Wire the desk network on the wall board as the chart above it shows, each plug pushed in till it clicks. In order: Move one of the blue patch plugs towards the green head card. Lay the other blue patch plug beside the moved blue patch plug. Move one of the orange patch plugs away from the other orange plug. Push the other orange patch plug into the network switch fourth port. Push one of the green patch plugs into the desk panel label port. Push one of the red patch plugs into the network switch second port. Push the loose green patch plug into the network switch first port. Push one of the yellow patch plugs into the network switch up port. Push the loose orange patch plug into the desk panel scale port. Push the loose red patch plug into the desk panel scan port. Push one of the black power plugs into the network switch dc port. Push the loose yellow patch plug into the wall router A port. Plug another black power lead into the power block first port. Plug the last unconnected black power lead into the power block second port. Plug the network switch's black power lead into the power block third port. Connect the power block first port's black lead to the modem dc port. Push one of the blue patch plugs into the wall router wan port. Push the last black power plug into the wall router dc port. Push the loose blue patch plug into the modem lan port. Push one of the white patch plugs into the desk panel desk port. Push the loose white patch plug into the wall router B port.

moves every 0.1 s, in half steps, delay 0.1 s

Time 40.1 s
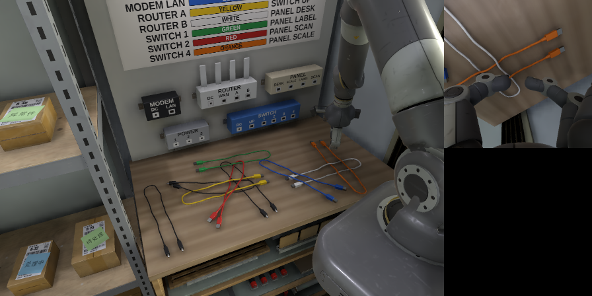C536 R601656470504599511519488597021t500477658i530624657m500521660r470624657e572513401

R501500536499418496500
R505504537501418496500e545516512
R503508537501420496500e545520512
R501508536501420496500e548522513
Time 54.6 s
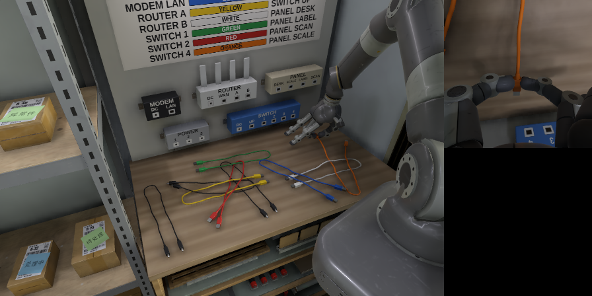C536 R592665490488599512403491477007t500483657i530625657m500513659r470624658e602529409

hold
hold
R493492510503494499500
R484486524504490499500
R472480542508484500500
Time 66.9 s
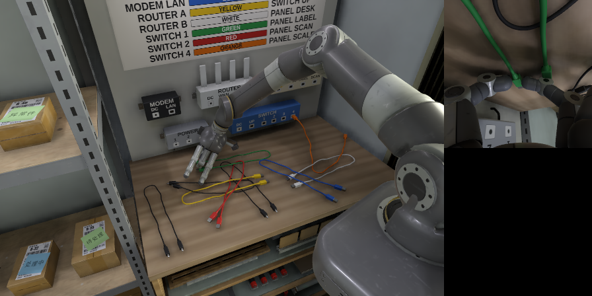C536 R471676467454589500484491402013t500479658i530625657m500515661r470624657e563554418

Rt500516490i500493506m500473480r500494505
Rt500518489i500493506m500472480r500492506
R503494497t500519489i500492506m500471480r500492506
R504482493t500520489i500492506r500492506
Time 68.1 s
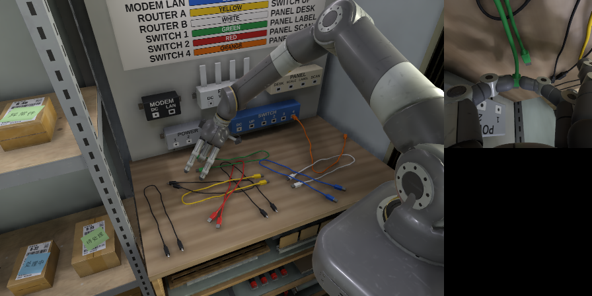C536 R473664460454589500484492402007t500482658i530601674m500512660r470600673e567540415

R501500496
R508504488499496497500i500497501r500499501
R517508478498492493500
R526514464500488485500e479478487
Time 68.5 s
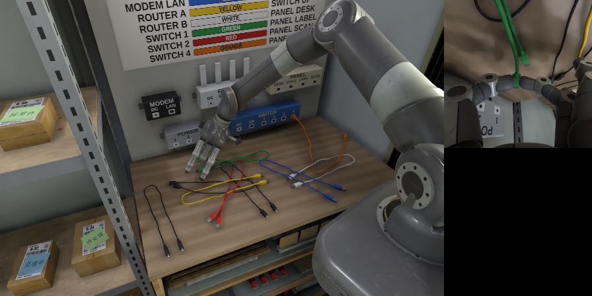C536 R474665459455589499485491402007t500482658i530597676m500512660r470594676e567540415

R531520453500480479500e467476484
R529522455501472471500t500511493m500483489e447484481
R524526463501466465500t500513492m500480486
R514528475501470469500t500515491m500477484
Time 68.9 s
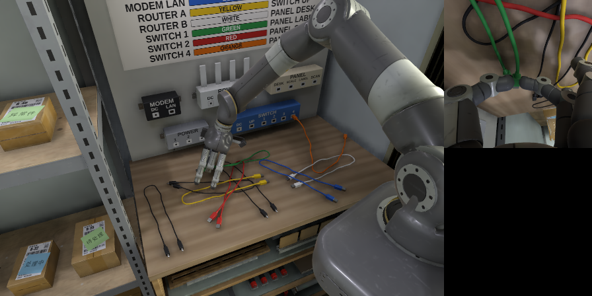C536 R481669450469595493499493400006t500482658i530594676m500512660r470595676e561536412

R509530486503480478500t500517489m500474481
R504522493502490488500t500519488m500471479
R505518497t500521486m500468475
hold
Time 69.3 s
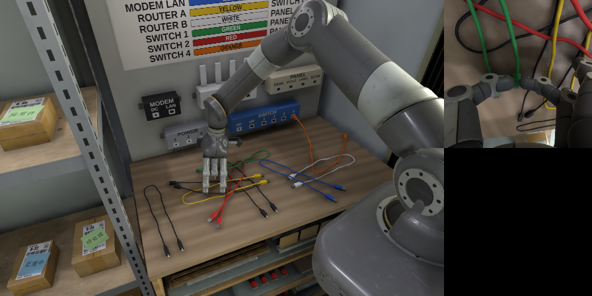C536 R483674446487599490514492401006t500482658i530596676m500512660r470595676e550539410

Rt500521486
hold
hold
hold
R500500500500500500500
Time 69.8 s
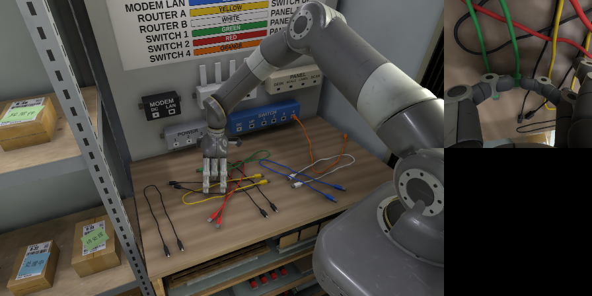C536 R483674446487599489513491401006t500482658i530596675m500512660r470595676e550539410

hold
hold
hold
R500500500500500500500
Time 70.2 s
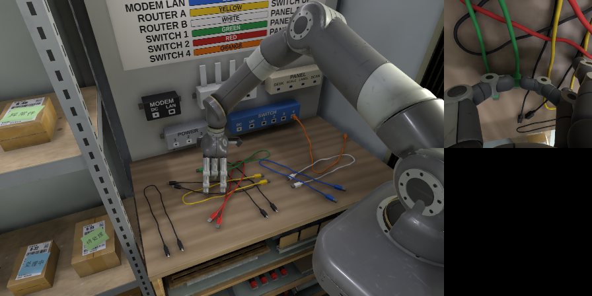C536 R483674446487599488513490401006t500482658i530596676m500512660r470595676e550540410

hold
hold
hold
hold
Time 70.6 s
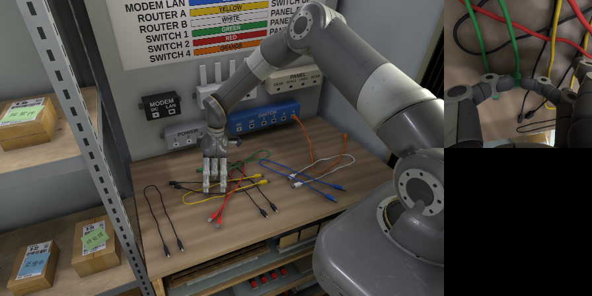C536 R483674446488598488513489401006t500482658i530595676m500512660r470595676e550540410

R500504500502500501500t500519487i500502499m500470478r500503499
R501510498506498502500t500510493i500514493m500484489r500514492
R503514499506498500500t500499499i500517491m500502498r500522487
Rt500494501i500521487m500509500
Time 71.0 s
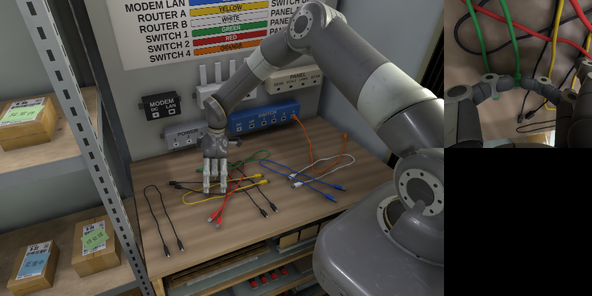C536 R483675446487599490514491401006t500482658i530603673m500512660r470602673e550539410

R499506497502500501500t500493500i500519486m500510500r500516489
R501502498i500517485m500510501r500511491
Rt500495500i500508493m500503500
Rt500498500i500501499
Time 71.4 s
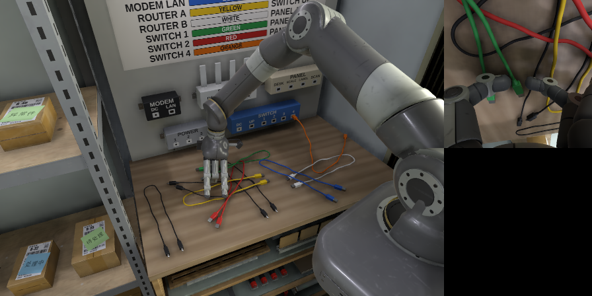C536 R484676446487599491514492401022t500476658i530625657m500522660r470623659e549539410

Rt500500501i500502498
R500504500i500502498
R500506500t500502500
R500508500
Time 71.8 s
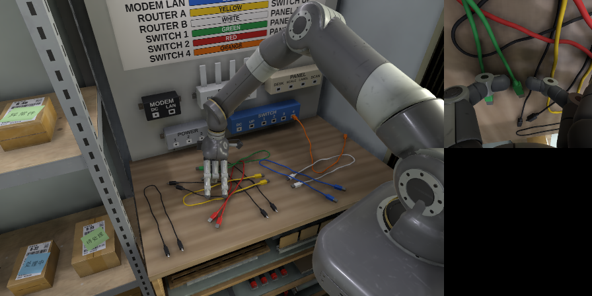C536 R484677446487599491514493401023t500476658i530624658m500522660r470625657e549540410

hold
Rt500501500
hold
Ri500503497
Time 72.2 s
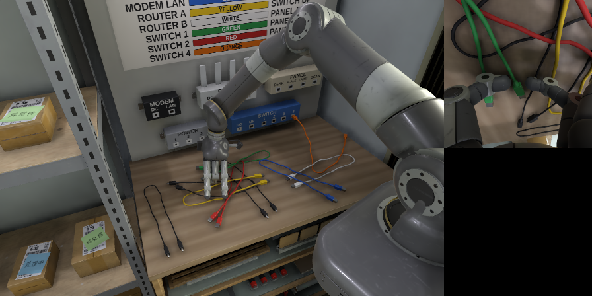C536 R483677446487599491514493401022t500477658i530624658m500522660r470625657e549540410

hold
Ri500503496
hold
R501502498t500501501
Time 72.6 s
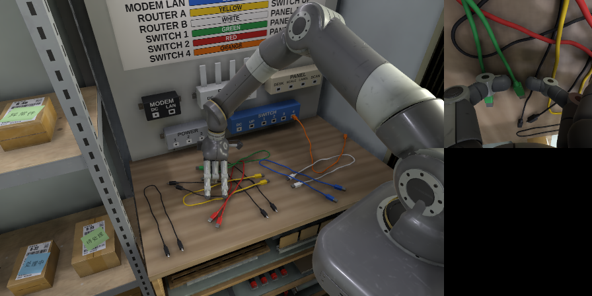C536 R483677446487599491514493401022t500477658i530624658m500522660r470625657e549540410

R498494499i500503497
R496482499i500504496
R494466498t500501500i500503497
R494456498i500503497
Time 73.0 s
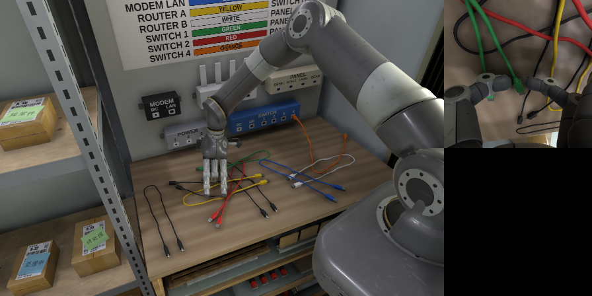C536 R483674446487599491514493401021t500477658i530622659m500522660r470625657e549539409

R492450500t500499499
R492454500i500503497
R494468498i500503497
R497482497
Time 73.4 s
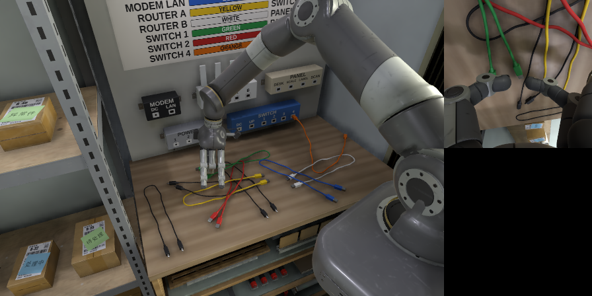C536 R481664446487599491514493401021t500477658i530621660m500522660r470625657e550532407

R498490499i500503497
Ri500503497
hold
Ri500503497
R500504500t500497500i500503497m500503500
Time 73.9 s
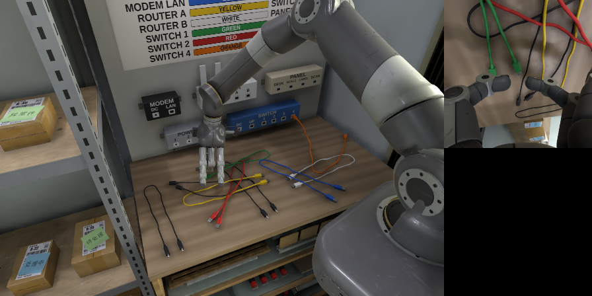C536 R481662446487599491514493401022t500477657i530620661m500522660r470625657e551531406

R500514500500498500500i500503497
R497526501500496500500i500503497
R496540501498494499500i500503497
R496548499498492499500i500503497
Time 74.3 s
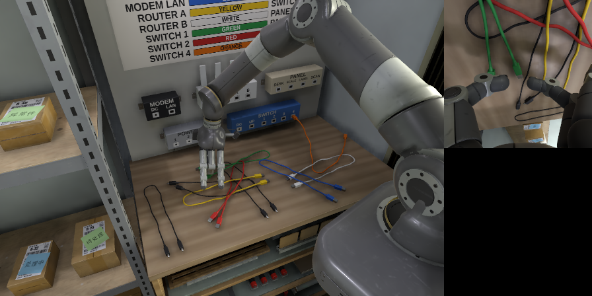C536 R481666446488599490516492402027t500474657i530618663m500524660r470625657e550533407

R496544499i500503497
R497532501500498500500i500504496
R500518500
R501510498i500506495
